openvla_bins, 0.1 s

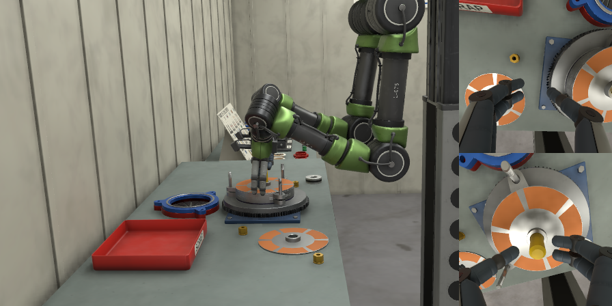R 103 60 1658, 6 98 21, 36 -21 91, 46, tips 0 -32 129, 12 31 130, -12 31 130. L 84 94 1489, -4 96 26, 14 -25 96, 36, tips 0 27 145, 12 -26 146, -12 -26 147. Base. Camera 519, -6 -98 -20

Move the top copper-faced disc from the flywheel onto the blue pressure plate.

128 134 129 128 130 128 93 128 128 128 128 128 128 128 128 128 128 128 128 128 128 128 73 128 128 128 128 128 128 128 128 128 128 128 128
